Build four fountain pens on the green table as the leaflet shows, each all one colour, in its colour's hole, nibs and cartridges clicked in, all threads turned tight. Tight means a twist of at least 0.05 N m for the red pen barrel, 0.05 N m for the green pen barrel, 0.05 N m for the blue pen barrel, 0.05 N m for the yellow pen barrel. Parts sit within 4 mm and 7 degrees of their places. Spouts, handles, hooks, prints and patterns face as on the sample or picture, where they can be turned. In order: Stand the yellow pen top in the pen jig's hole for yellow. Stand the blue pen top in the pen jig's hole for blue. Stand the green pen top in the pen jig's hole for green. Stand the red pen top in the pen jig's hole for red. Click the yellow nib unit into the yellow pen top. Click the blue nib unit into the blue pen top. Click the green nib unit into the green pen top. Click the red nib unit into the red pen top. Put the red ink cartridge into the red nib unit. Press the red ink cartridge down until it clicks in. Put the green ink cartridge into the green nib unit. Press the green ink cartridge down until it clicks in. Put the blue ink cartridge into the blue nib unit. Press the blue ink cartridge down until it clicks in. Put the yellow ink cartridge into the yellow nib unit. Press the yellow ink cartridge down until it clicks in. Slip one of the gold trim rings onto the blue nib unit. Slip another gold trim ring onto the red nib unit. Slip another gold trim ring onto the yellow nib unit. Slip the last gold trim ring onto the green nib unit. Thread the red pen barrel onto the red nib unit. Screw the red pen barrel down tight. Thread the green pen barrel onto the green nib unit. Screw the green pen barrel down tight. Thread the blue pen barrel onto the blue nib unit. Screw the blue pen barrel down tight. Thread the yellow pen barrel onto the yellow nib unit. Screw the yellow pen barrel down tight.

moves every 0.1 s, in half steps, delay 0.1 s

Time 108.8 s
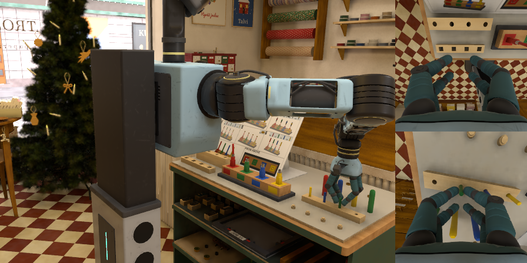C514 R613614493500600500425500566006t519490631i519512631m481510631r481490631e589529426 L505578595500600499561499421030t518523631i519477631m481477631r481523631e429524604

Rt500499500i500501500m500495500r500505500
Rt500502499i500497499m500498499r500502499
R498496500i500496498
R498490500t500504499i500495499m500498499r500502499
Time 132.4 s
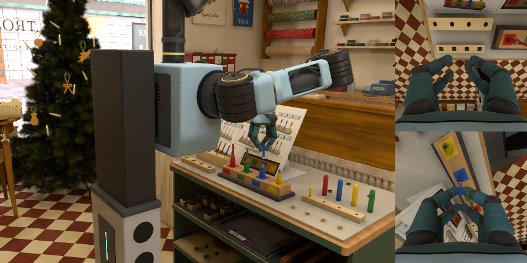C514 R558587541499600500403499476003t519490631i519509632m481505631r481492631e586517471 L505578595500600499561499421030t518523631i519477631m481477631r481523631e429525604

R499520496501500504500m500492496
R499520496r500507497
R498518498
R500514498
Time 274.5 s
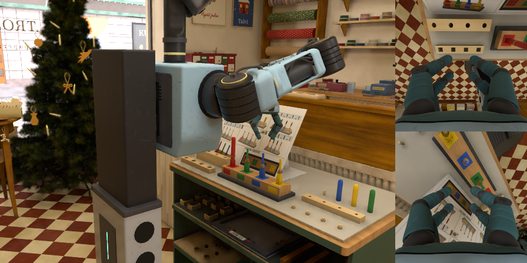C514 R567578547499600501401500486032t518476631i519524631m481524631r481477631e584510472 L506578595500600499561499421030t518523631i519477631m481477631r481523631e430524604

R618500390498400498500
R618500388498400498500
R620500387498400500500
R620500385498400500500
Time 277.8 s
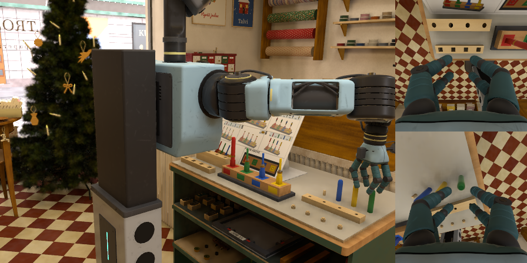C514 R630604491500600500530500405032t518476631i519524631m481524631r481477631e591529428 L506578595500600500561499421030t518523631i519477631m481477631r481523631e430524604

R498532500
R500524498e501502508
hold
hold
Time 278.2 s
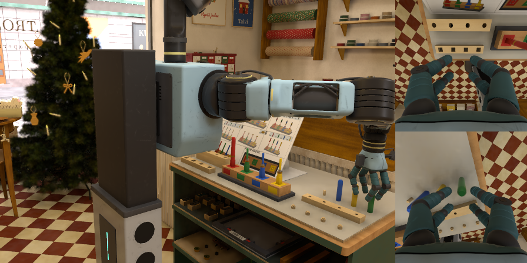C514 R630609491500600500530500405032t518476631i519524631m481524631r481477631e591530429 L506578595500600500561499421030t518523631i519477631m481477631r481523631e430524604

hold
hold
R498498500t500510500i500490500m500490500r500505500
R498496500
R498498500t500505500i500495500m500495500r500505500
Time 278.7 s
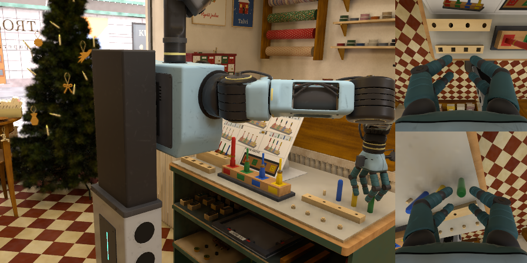C514 R630609491500600500530500405019t518483631i519518631m481518631r481479631e591530429 L506578595500600499561499421030t518523631i519477631m481477631r481523631e430524604

Rt500504500i500495500m500495500r500505500
Rr500505500
Rt500501500i500498500m500499500r500501500
Rt500503498i500494497m500495498r500505498
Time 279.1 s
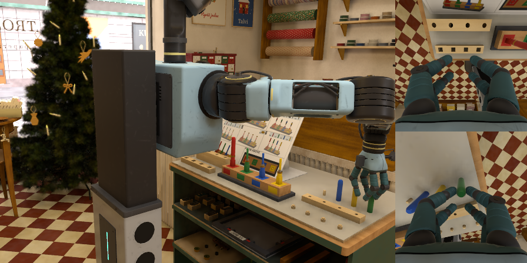C514 R630609491500600500530500405014t518485631i519515632m481514631r481484631e591530429 L506578595500600499561499421030t518523631i519477631m481477631r481523631e430524604

Rt500506497i500489495m500491496r500509496
R498488500t500508496i500487494m500489495r500511495
R498470500t500508497i500488495
R498440498m500495498r500505498
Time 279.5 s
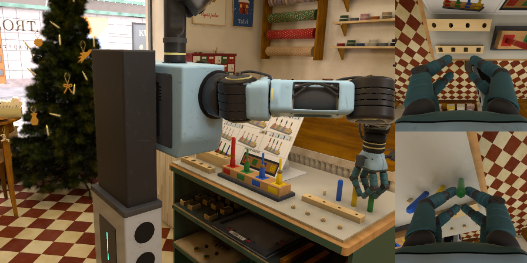C514 R630607491500600500530500405011t518486630i519513630m481506627r481492627e591530429 L506578595500600499561499421030t518523631i519477631m481477631r481523631e430524604

R498414498
R498392498
R496380499
R491376503500494500500
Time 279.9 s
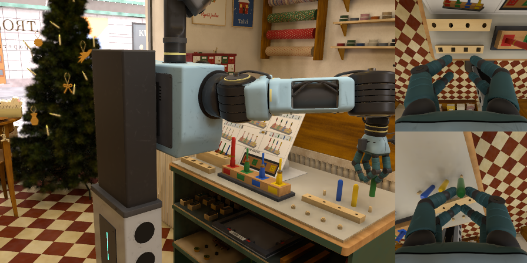C514 R630591491500600500530500405011t518486630i519513630m481506627r481493627e590525426 L506578595500600499561499421030t518523631i519477631m481477631r481523631e430524604

R485378508500486500500
R469392516498468500500e495462505
R450412525498448500500
R427440542498422500500
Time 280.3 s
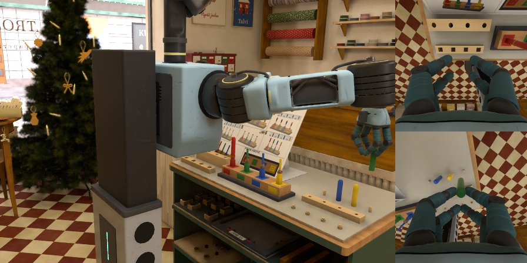C514 R626572493501600500545500410011t518486630i519513630m481506627r481493627e589519426 L506578595500600500561499421030t518523631i519477631m481477631r481523631e430524604

R407466555500398502500
R395486567500382502500
R390496572500374502500e508488542
R389500578500370500500e510488556
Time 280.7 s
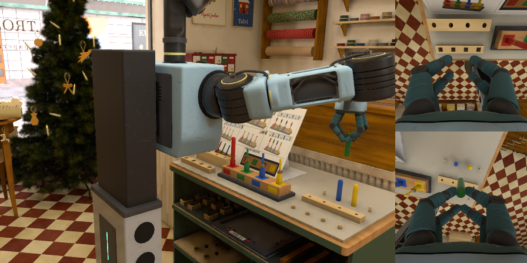C514 R610568504501600500589499454011t518486630i519513630m481506627r481493627e589517430 L506578595500600500561499421030t518523631i519477631m481477631r481523631e430524604

R388500584500368502500e509484564
R388500588500368502500
R387502592500368502500
R386502596502368502500
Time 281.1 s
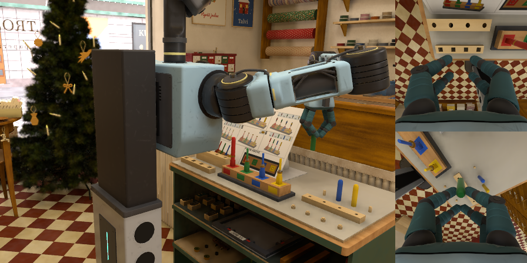C514 R591568518501600499596499528011t518486630i519513630m481506627r481493627e591515442 L506578595500600500561499421030t518523631i519477631m481477631r481523631e430524604

R384502598502366502500
R382500602502366502500e486498617
R379500603502368502500e475496624
R382500602502376502500
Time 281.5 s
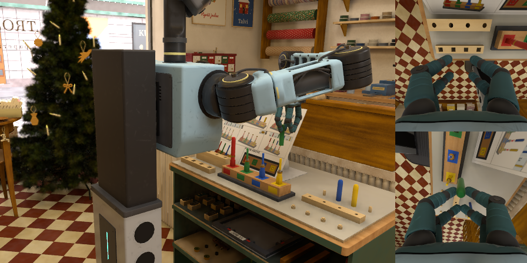C514 R572568535501600499549500587011t518486630i519513630m481506627r481493627e589514461 L506578595500600500561500421030t518523631i519477631m481477631r481523631e430524604

R389502595502386502500
R408502577502406502500
R427506558502426502500
R452510535502454500500
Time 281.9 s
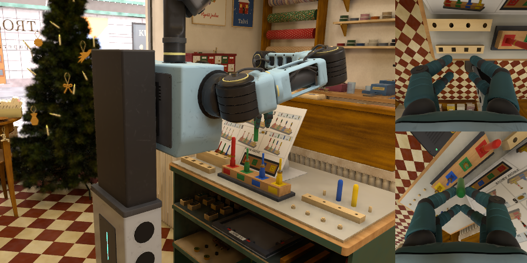C514 R556568550500600499492501600011t518486630i519513630m481506627r481493627e583515478 L506578595500600499561499421030t518523631i519477631m481477631r481523631e430524604

R475516518502476500500
R489514506502490500500
R496512499
R498506498
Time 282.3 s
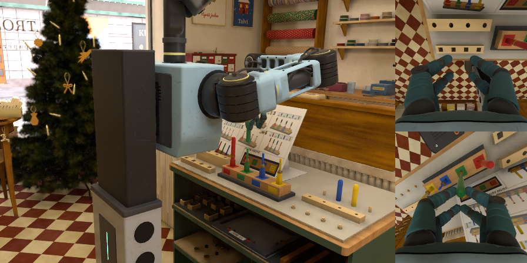C514 R552571552500600500481500598011t518486630i519513630m481506627r481493627e581516481 L506578595500600499561499421030t518523631i519477631m481477631r481523631e430524605

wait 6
R501500496
hold
hold
R501512496
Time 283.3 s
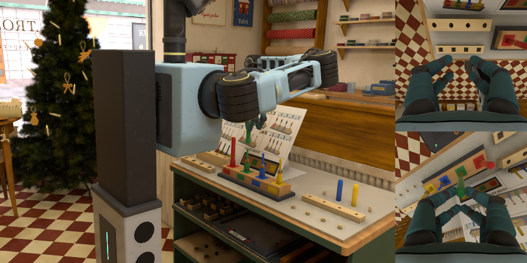C514 R553571552500600500481500598011t518486630i519513630m481506627r481493627e582517481 L506578595500600499561499421030t518523631i519477631m481477631r481523631e430524604

R500524498
R498538498
R498546498
R499554496
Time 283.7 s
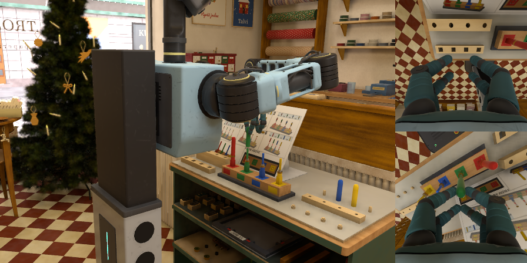C514 R553577552500600500481500598011t518486630i519513630m481506627r481493627e582519482 L506578595500600499561499421030t518523631i519477631m481477631r481523631e430524604

R499560494
R499552494
R501538494500506500500
R500520490500548500500e503502496
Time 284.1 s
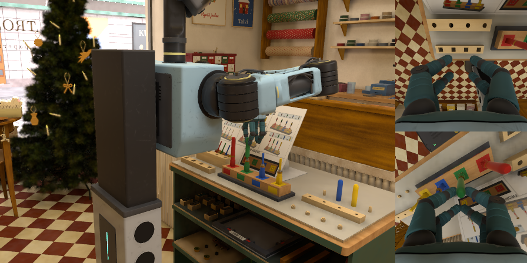C514 R552586552500600500482500598011t518486630i519513630m481506627r481493627e583523482 L506578595500600499561499421030t518523631i519477631m481477631r481523631e430524604

R499508482500594500500e506490487
R496502475502632500500
R494502475500646500500
R489500476500650500500
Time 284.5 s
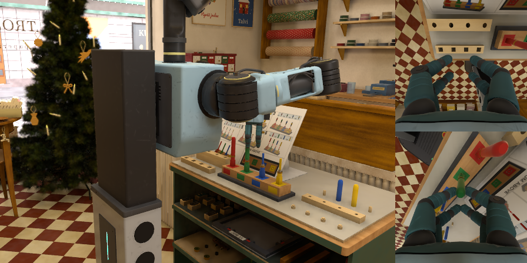C514 R552587549500600500543500590010t518486630i519513630m481506627r481493627e584521480 L506578595500600499561499421030t518523631i519477631m481477631r481523631e430524604

R485500480500650500500
R480498483500652500500e496482501
R477498489500652500500e493480505
R475500494500652500500e491480509
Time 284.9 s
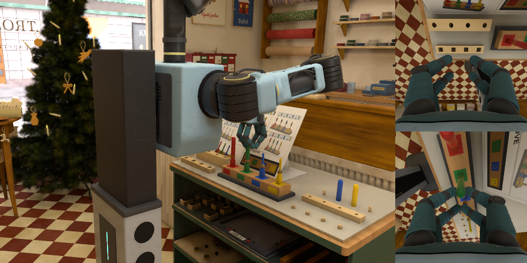C514 R549587546500600500597500524010t518486630i519513630m481506627r481493627e583519479 L506578595500600499561499421030t518523631i519477631m481477631r481523631e430524604

R476500498500650500500e488482512
R477500503500650500500
R479500507500650500500
R482500513500652500500
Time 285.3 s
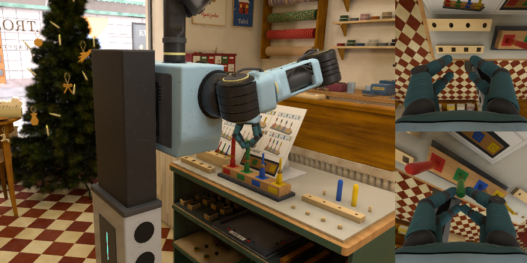C514 R545587547500600500581500441010t518486630i519513630m481506627r481493627e581516481 L506578595500600499561499421030t518523631i519477631m481477631r481523631e430524604

R485498516500652500500
R491498519500652500500
R495500519500650500500e479480521
R499500520500650500500
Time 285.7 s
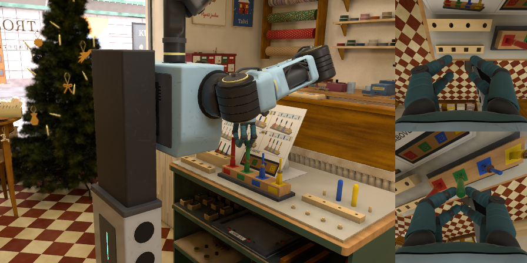C514 R543587551500600500506500400010t518486630i519513630m481506627r481493627e578513485 L506578595500600499561499421030t518523631i519477631m481477631r481523631e430524605

R505500521500650500500
R509500518500652500500
R514498516500652500500
R518498513500652498500
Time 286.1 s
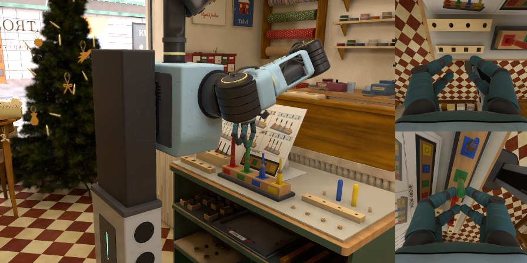C514 R545587554500600500427499432011t518486630i519513630m481506627r481493627e575510487 L506578595500600499561499421030t518523631i519477631m481477631r481523631e430524605

R521498507500650498500
R522500503500650498500
R523500497502650500500
R524498491502650500500e489470494
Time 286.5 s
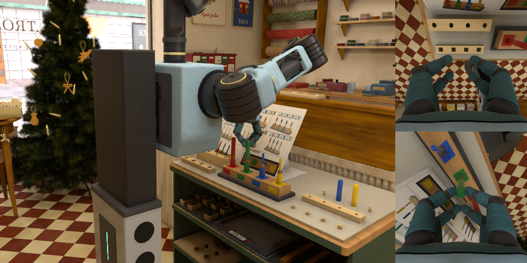C514 R548587556500600500401500512010t518486630i519513630m481506627r481493627e573507488 L506578595500600499561499421030t518523631i519477631m481477631r481523631e430524605

R522498487500642500500
R516498490500602500500
R507500493500556500500
hold
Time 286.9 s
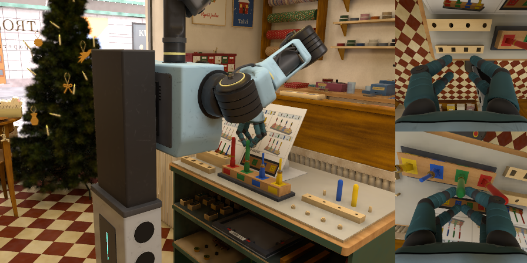C514 R551587555500600500429500570011t518486630i519513630m481506627r481493627e572502487 L506578595500600499561499421030t518523631i519477631m481477631r481523631e430524604

hold
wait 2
R501498496500504500500t500504499i500494498m500498500r500502500
R501498496500506500500t500499500i500500501m500499500r500499500
R501498496500504500500t500498500i500502500m500502500r500498500
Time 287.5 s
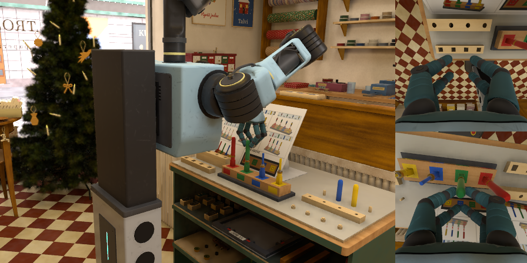C514 R551587554500600500431500572011t518486630i519514630m481506628r481492628e572502486 L506578595500600499561499421030t518523631i519477631m481477631r481523631e430524604

R498500498500488500500t500496500i500504500m500504500r500496500
R492500501500446500500
R485498506500402500500
R481498505500368500500i500502500m500507502r500495502
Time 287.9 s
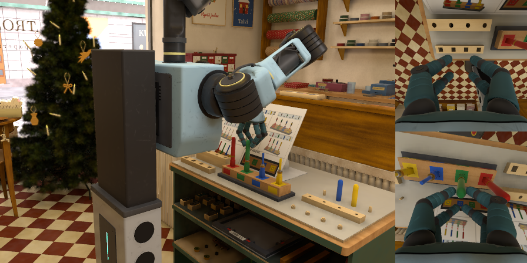C514 R551587555500600500421500561019t518482630i519517631m481509628r481489628e572504487 L506578595500600499561499421030t518523631i519477631m481477631r481523631e430524604

R477498505502356500500t500499500i500502500m500508502r500494502
R478498499502352500500t500498500m500508502r500493502
R477498494502352500500t500498501m500506502r500495502
R477500489500352500500i500501500
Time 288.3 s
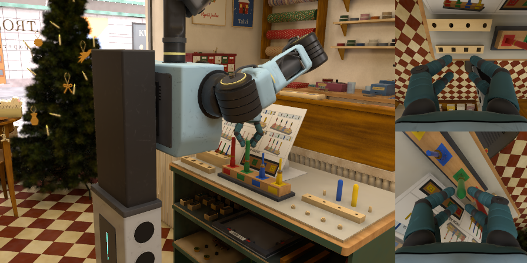C514 R547587556500600500401500483022t518481630i519519631m481517630r481483630e574508487 L506578595500600499561499421030t518523631i519477631m481477631r481523631e430524604

R480500483500352500500r500498501
R483500479500352500500m500502500
R487500476500352500500m500501500
R492500474500352500500r500499500e514514488
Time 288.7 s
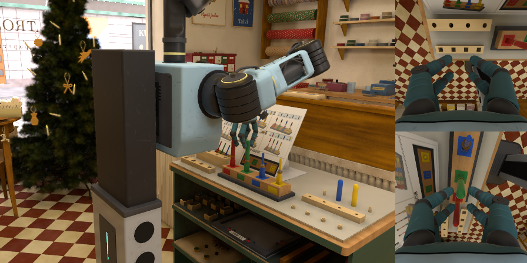C514 R544587553500600500448500414024t518480631i519520631m481519631r481481631e577512486 L506578595500600499561499421030t518523631i519477631m481477631r481523631e430524604

R496498475500352500500e514512486
R504498474500352500500e517512482
R508498475500352500500e519516481
R511500477500352500500e519518481
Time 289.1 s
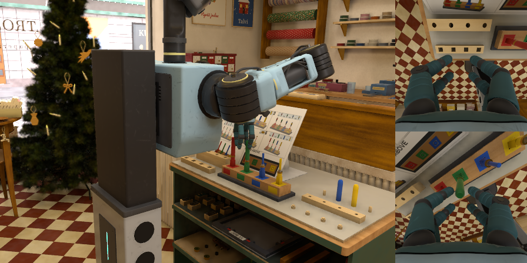C514 R544587549500600500532500405024t518480631i519520631m481520631r481480631e579514483 L506578595500600499561499421030t518523631i519477631m481477631r481523631e430524604

R515500480500352500500e517518482
R518500485500350500500
R520498489500350500500
R523500493500352500500
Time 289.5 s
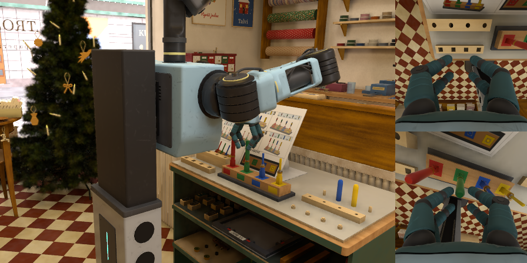C514 R546587547500600500593500463024t518480631i519520631m481520631r481480631e582517480 L506578595500600499561499421030t518523631i519477631m481477631r481523631e430524604

R523500497500352500500
R522500503500352500500
R521498507500352500500
R518498513500352500500e499512506
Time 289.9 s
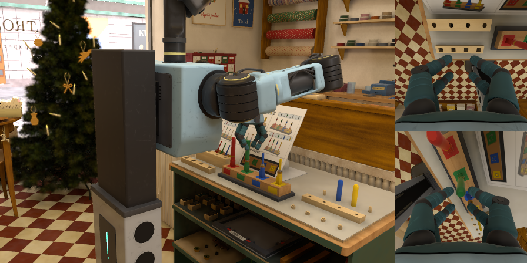C514 R550587547500600500589500546024t518480631i519520631m481520631r481480631e584521479 L506578595500600499561499421030t518523631i519477631m481477631r481523631e430524604

R514498516500352500500e497510510
R509500520500350500500e494510513
R505500519500358500500e494512513
R502500512500398500500
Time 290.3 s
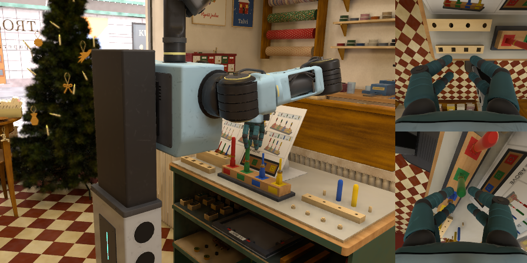C514 R552587550500600500523500597024t518480631i519520631m481520631r481480631e583522481 L506578595500600499561499421030t518523631i519477631m481477631r481523631e430524604

hold
hold
hold
hold
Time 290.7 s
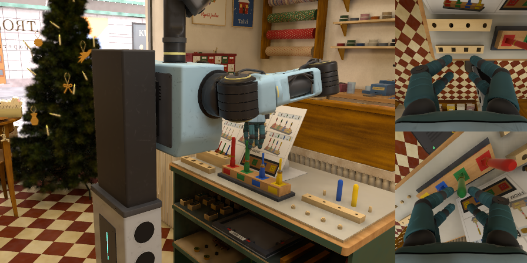C514 R553587551500600500489500599024t518480631i519520631m481520631r481480631e583523482 L506578595500600499561499421030t518523631i519477631m481477631r481523631e430524604

R500498498500496500500t500505500i500496500m500496500r500505500
R500498498500492500500
Rt500505500i500496500m500496500
Rt500504500i500496500m500496500r500504500
R499500496502506500500t500504499i500495499m500495499r500505499
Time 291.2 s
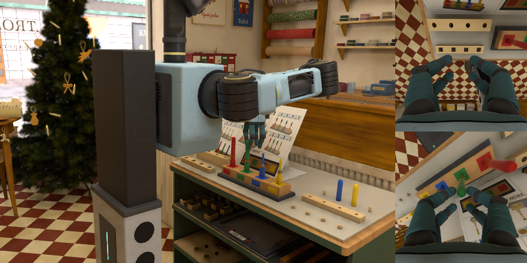C514 R553587552500600500486500599015t518485631i519516631m481516631r481484631e583523482 L506578595500600499561499421030t518523631i519477631m481477631r481523631e430524604

R499500494502522500500t500507498i500490497m500491497r500509497
R498500488500564500500t500507497i500489496m500490496r500510496
R497500481500604500500
R493498477500632500500t500508497i500487495m500494498r500507497
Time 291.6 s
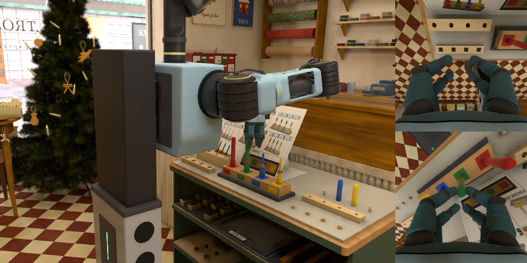C514 R553587551500600500506500600011t518487631i519514631m481507628r481493628e583523481 L506578595500600499561499421030t518523631i519477631m481477631r481523631e430524604

R489498476500644500500m500495498
R485498478500648500500e501482492
R483500481500648500500i500487495m500495498e499480496
R480500487500648500500e496482501
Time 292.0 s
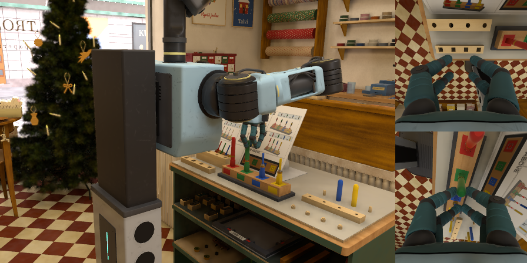C514 R551587548500600500570500571010t518488631i519514631m481507628r481494628e584521479 L506578595500600499561499421030t518523631i519477631m481477631r481523631e430524604

R477500491500648500500e493484507
R476500496500648500500e490484511
R478498501500650500500
R477498507500650500500
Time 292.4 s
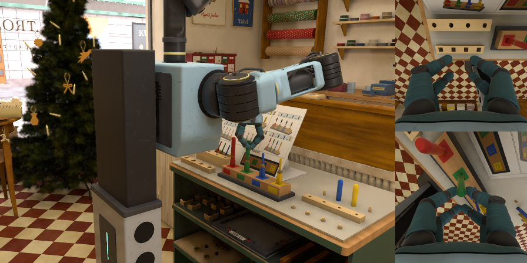C514 R547587546500600500599500483010t518487631i519514631m481506628r481494628e582517480 L506578595500600499561499421030t518523631i519477631m481477631r481523631e430524604

R480498511500648500500
R484500514500648500500
R487500516500648500500
R491500519502648500500e479480521
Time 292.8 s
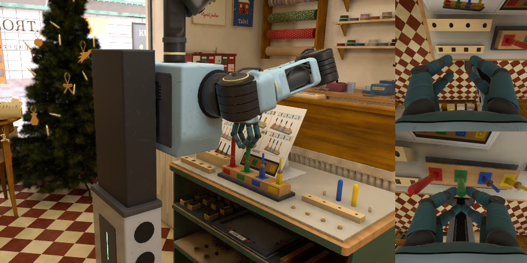C514 R544587549500600500551500414010t518487631i519514631m481506628r481494628e580515484 L506578595500600499561499421030t518523631i519477631m481477631r481523631e430524605

R497498522500648500500
R503498521500648500500
R507498519500648500500
R514500516500648498500
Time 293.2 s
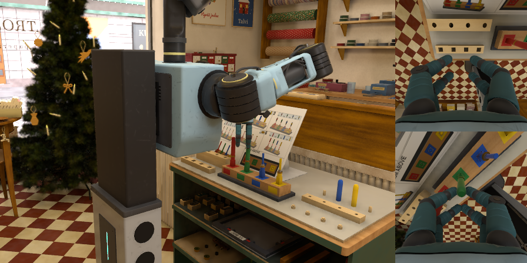C514 R544587553500600500468500405010t518487631i519514631m481506628r481494628e576512487 L506578595500600499561499421030t518523631i519477631m481477631r481523631e430524605

R514500512500648498500
R519498509500648500500
R519498505500648500500
R524498502500648500500
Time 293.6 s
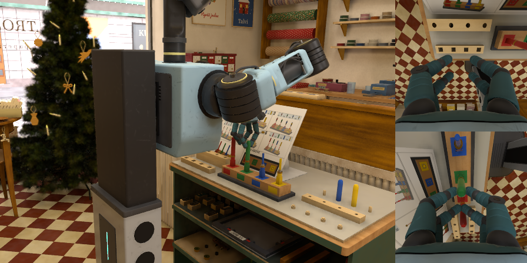C514 R546587555500600500407500463010t518487631i519514631m481506628r481494628e574509488 L506578595500600499561499421030t518523631i519477631m481477631r481523631e430524605

R523500497500648500500e488472498
R522500491500648500500e489468494
R520498487500642498500e489470494
R514498488500602498500e493480495
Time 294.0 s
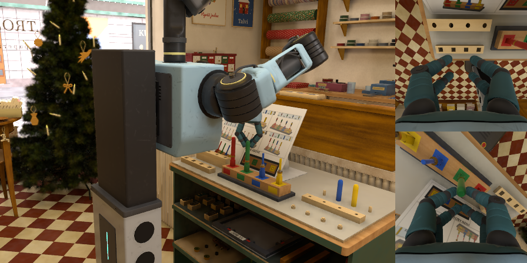C514 R550587555500600500411500546010t518487631i519514631m481506628r481494628e573504487 L506578595500600499561499421030t518523631i519477631m481477631r481523631e430524605

hold
hold
Rt501506498i500490496m500498499r500502499
Rt501504499i500493498m500502501r500499501
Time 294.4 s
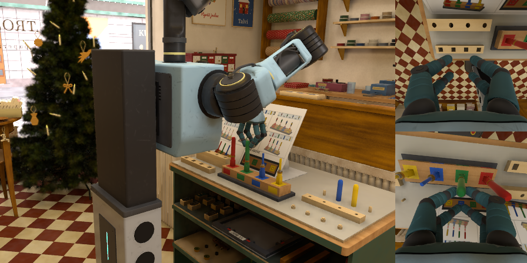C514 R551587554500600500432500573010t518487631i519514631m481506628r481494628e572503486 L506578595500600499561499421030t518523631i519477631m481477631r481523631e430524605

Rt501503499i500495498m500503501r500498501
R501500496500502500500t500502499i500497499m500501500r500499500
R501500496500508500500t499500500i500499500m500498499r500501499
Rt499498500i500502500m500500499r500499500
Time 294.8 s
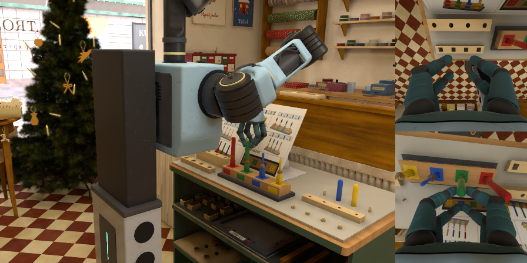C514 R551587554500600500432500573012t519487631i519515631m481508629r481492629e572503486 L506578595500600499561499421030t518523631i519477631m481477631r481523631e430524605

R498498498500500500500t500496500i500504500m500503500r500497500
R496498501500468500500t500494500i500506500m500507501r500492501
R489498504502422500500m500509502r500491502
R483498506502382500500i500502500m500508502r500492502
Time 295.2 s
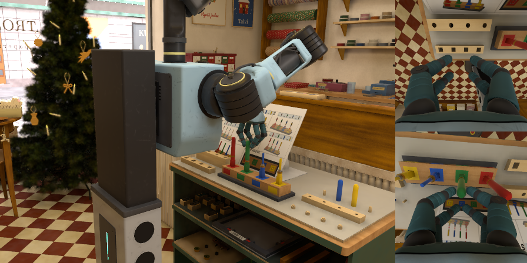C514 R551587554500600500427501569021t518482631i519519631m481512629r481488629e572504487 L506578595500600499561499421030t518523631i519477631m481477631r481523631e430524605

R477498505500360500500m500506502r500494502
R476498500500352500500m500504501r500496501
R476500498500350500500
R477500492500350500500r500498500
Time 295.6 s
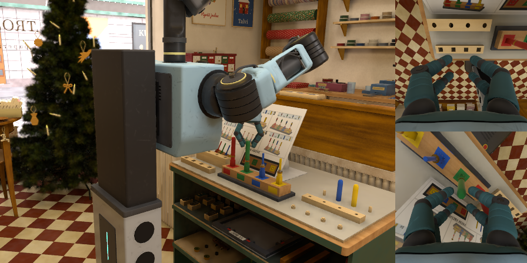C514 R548587555500600500400500496024t518480631i519520631m481519631r481482631e574508488 L506578595500600499561499421030t518523631i519477631m481477631r481523631e430524604

R480500487500352500500
R481500481500352500500
R485500478500352500500
R489498476500350500500e514514488
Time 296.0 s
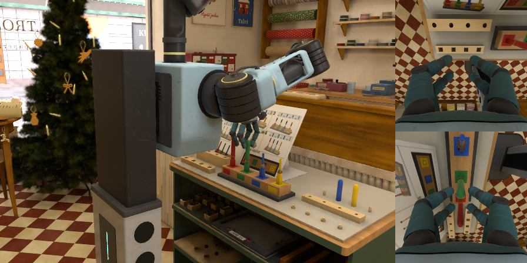C514 R544587554500600500438500422024t518480631i519520631m481519631r481480631e576512487 L506578595500600499561499421030t518523631i519477631m481477631r481523631e430524605

R494498475500350500500e514512486
R500498474500350500500e517514484
R504500474500352500500e519516481
R509500477500352500500e519518481
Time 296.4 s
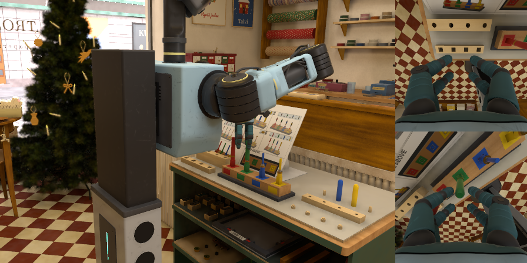C514 R543587550500600500520500402024t518480631i519520631m481519631r481480631e579514484 L506578595500600499561499421030t518523631i519477631m481477631r481523631e430524604

R513500478500352500500e517518482
R517498482500350500500e517520482
R520498485500350500500e515518484
R522500491500350500500e512516486
